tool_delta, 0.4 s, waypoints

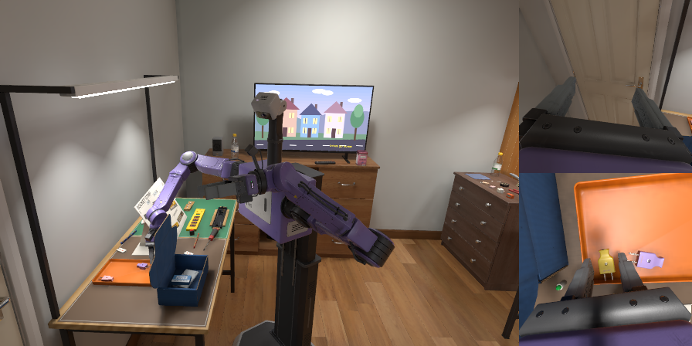R -452 861 1246, 3 96 -27, -100 0 -9, 42. L -128 302 733, -93 7 -37, -34 30 89, 94. Base. Camera 1687, 1 32 95, 100 -2 0

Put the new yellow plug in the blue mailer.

R495499523500500499500 L500500500500500500500 B500500500
